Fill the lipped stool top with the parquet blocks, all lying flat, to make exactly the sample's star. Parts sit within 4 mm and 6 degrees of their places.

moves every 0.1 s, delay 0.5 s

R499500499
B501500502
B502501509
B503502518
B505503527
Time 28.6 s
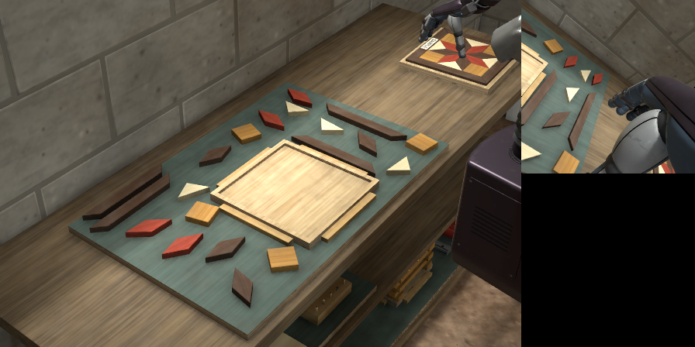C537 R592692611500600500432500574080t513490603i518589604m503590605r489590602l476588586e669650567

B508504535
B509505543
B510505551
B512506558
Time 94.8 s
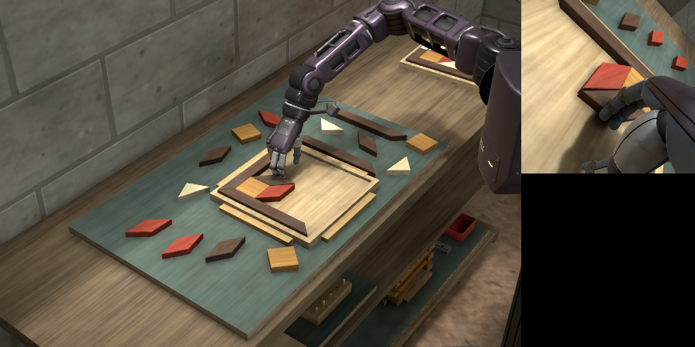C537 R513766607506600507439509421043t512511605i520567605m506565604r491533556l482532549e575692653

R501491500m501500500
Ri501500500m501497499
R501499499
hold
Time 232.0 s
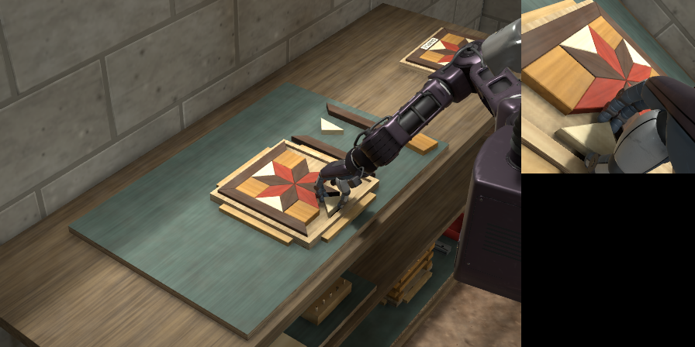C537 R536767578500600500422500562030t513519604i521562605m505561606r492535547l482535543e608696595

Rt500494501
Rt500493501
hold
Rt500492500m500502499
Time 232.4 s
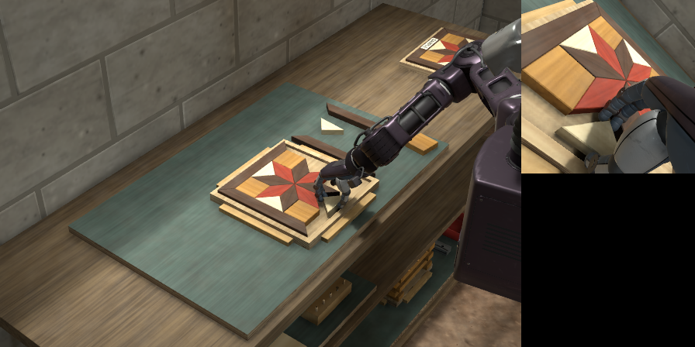C537 R536768578500600500422500562033t513519604i521565605m505564605r492535547l482535543e608696595

Rt500491500
Ri500499500
Rt500490501
R501496498t500490501
R501490498m500501501
R506488494499500499500
R514491487497500497500t500502500i500501500r500498502l500500502
R521496482497500496500t500504500i499501500r500499505l500498504e508495500
R524500480497499495500r500499504l501498505
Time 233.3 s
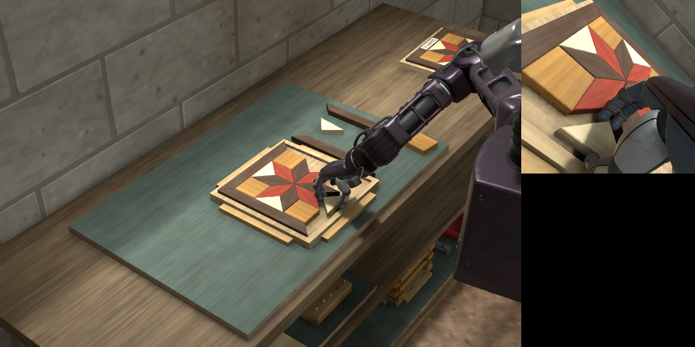C537 R536767578500600500422500562038t513515604i521565605m505566604r492535547l482535543e608695596

R518504484497499496500l500499503
R509508492r500501503
R499508499t500501500l500500501
R492505505r499500503
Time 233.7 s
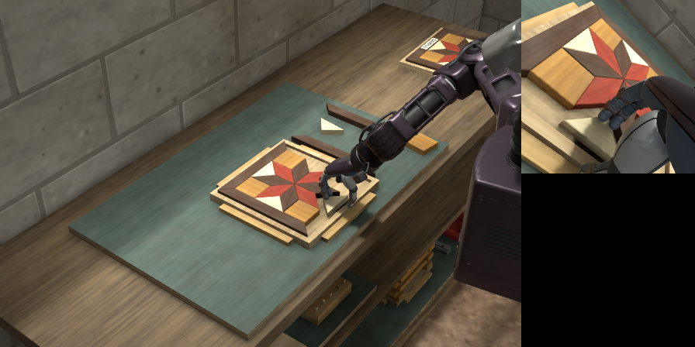C537 R542764574503600497422504562042t513511604i521565605m505566605r492534549l482535545e611693596

R490502507r500499502l501499502
R491501506
R492501505
R492501505
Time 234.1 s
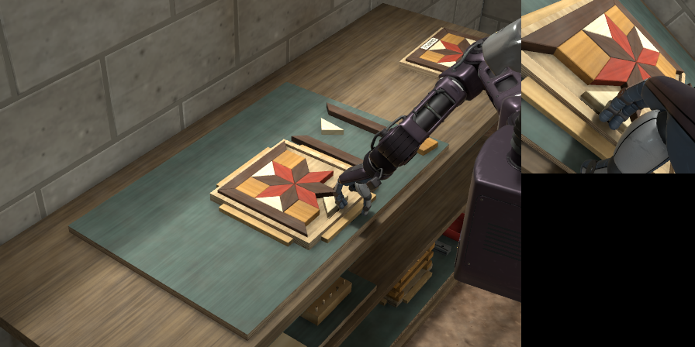C537 R547766570507600495421509561041t513512604i520565605m505566605r492535553l482534548e612694596

R493501505m500503501
R495501503
hold
Rm500506501
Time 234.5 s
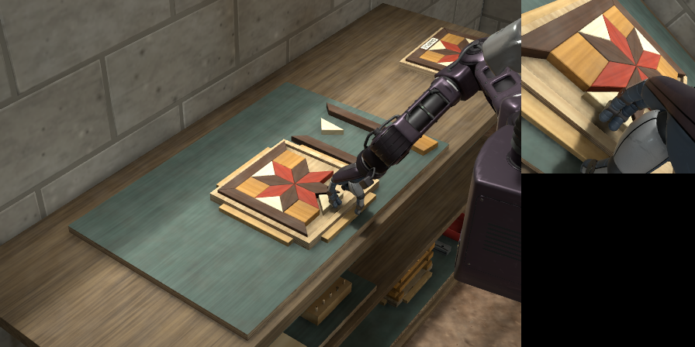C537 R543767572507600495421508561039t513513604i520565605m505564605r492534555l482533550e611694596

R500501500m501507501
R502501498m501508501
R503498497m501508501
R503492497m500507501
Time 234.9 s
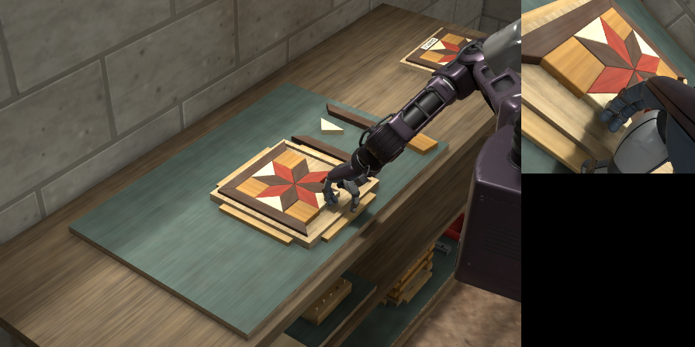C537 R541767574507600495421508561038t513513604i520565605m505562605r492534555l482533550e610694596

R501490497
R501493498m500498500
Rm500496499
hold
hold
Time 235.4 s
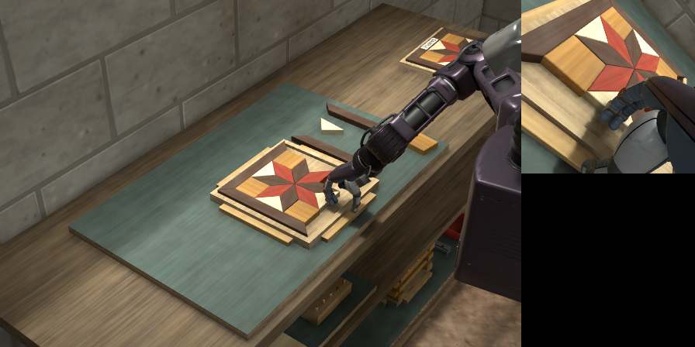C537 R542766573507600495421508561041t513513604i520565605m506568605r492534555l482533550e611694596

R495495501500493500500t500498500i500502500m500501500
R490490504500486501500
R486489508501478501500
R484491511501472501500e505490501
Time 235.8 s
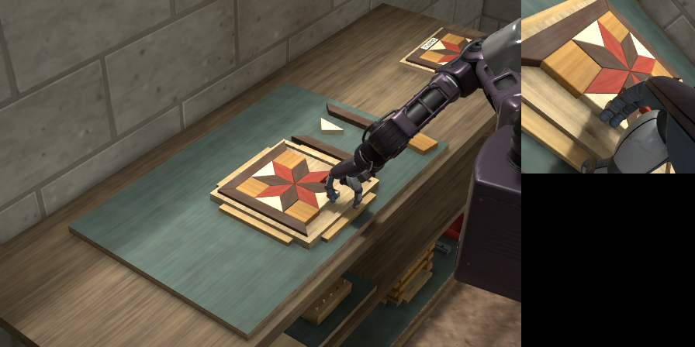C537 R543764573507600495421509561041t513513604i520565605m506567605r492534555l482533550e611693596

R482494512501469502500
R482496511500469502500
R482498511500469502500
R481499512500469502500e489498500
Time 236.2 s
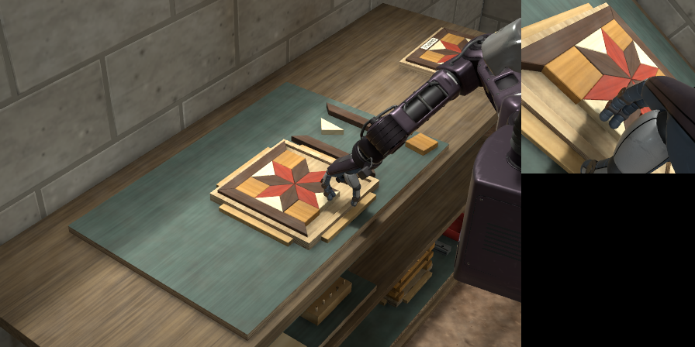C537 R540761574507600496414508550043t513512604i520567605m506567605r492534555l482533550e613691596

R481500513500469502500
R482500512500469502500
R482498511500468502500
R482498510499468502500
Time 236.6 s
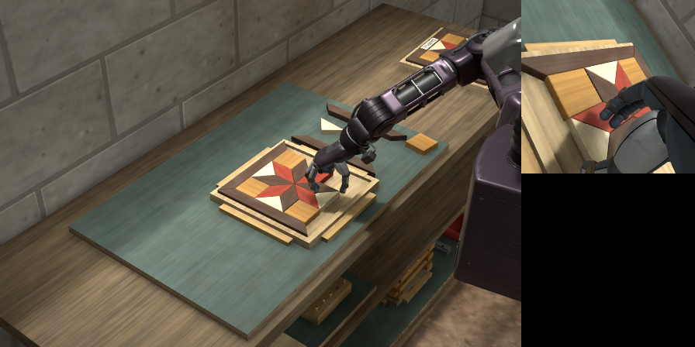C537 R532759580506600499401506509043t513511604i520567605m506567605r492534555l482533550e612687596

R484497508499472503500
R487497507499478502500
R491497505500484501500
R495497503500490501500
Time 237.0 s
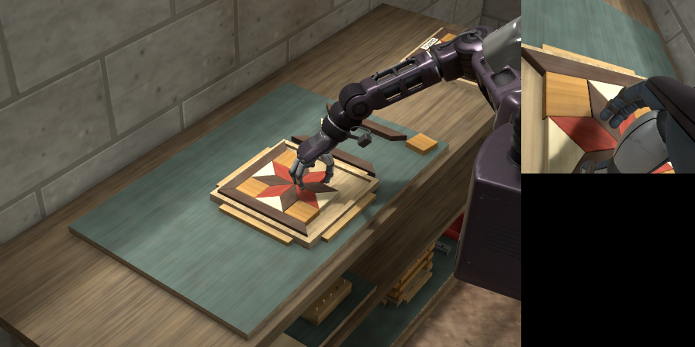C537 R525759585504600501404504471043t513511604i520567605m506567605r492534555l482533550e606689596

R498498501500495501500
hold
hold
hold
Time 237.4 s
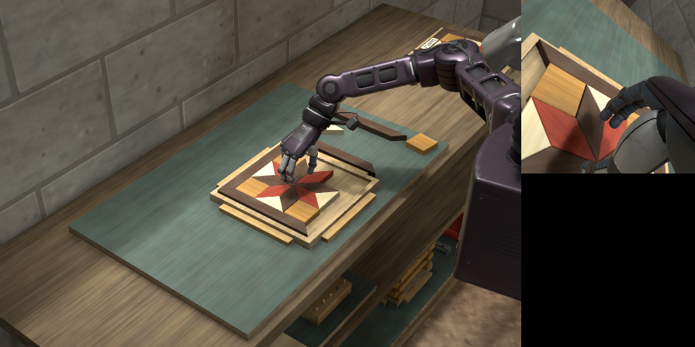C537 R518758589501600499425500434043t513511604i520567605m506567605r492534555l482533550e594695593

hold
hold
hold
hold
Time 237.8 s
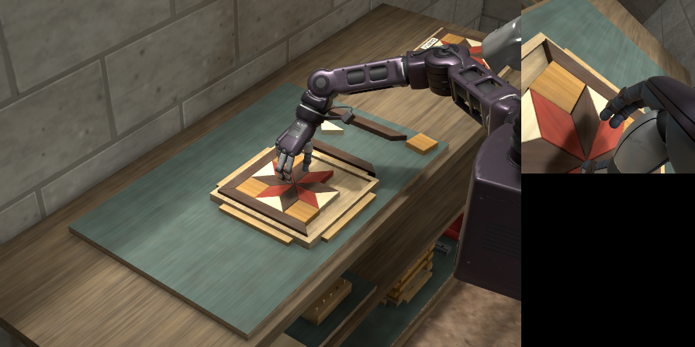C537 R517758590500600499430499429043t513511604i520567605m506567605r492534555l482533550e593696593

B501498500
B502491500
R500499499 B504480500
B507470500
R502500502500500500500 B509461500
B510453500
B511448500
B513445500
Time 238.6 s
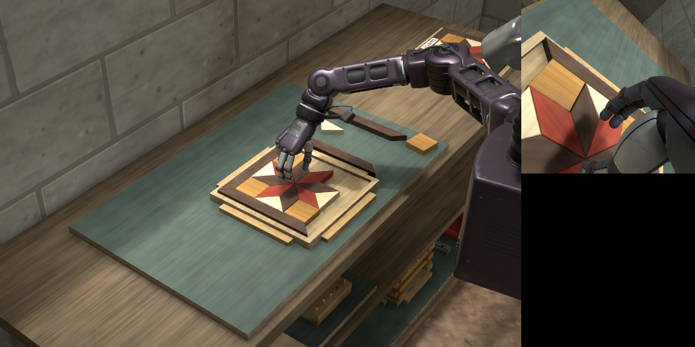C537 R518757593500600500430500429043t513511604i520567605m506567605r492534555l482533550e594696597

B513443501
B513444501
B512446500
B511450500
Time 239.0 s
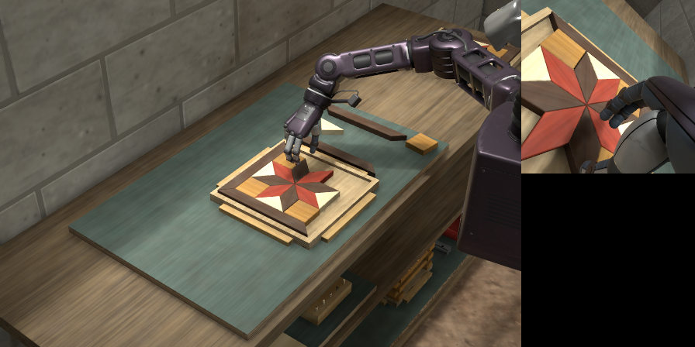C537 R523758610500600500430500429043t513511604i520567605m506567605r492534555l482533550e598696610

B509456500
B508464500
B506473500
B504483500
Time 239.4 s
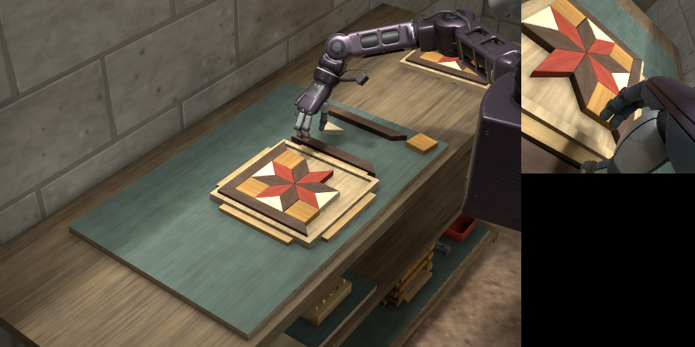C537 R529758634500600500430500429043t513511604i520567605m506567605r492534555l482533550e604696633

hold
hold
R502500498 B500500500
R508511504500502500500
